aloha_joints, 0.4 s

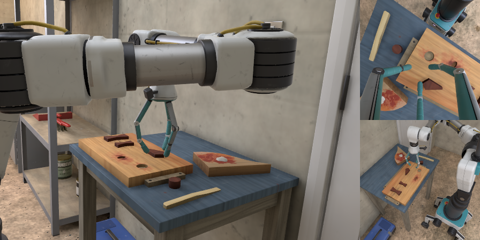R joints 107 29 -86 129 98 -92 7, 464 9 71, 0 0 -100, -7 100 0, 55, tips 0 -34 199, 29 17 200, -30 18 201. Torso joints 202. Camera 18 -720 350, 56 80 -22, 82 -56 6
[1.869, 0.498, -1.501, 2.253, 1.710, -1.607, 0.124, 0.32, 0.000, -0.034, 0.199, 0.029, 0.017, 0.200, -0.030, 0.018, 0.201, 0.202]

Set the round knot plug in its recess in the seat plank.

[1.855, 0.771, -1.516, 2.401, 1.694, -1.606, 0.062, 0.32, 0.000, -0.033, 0.200, 0.029, 0.017, 0.200, -0.030, 0.017, 0.199, 0.202]
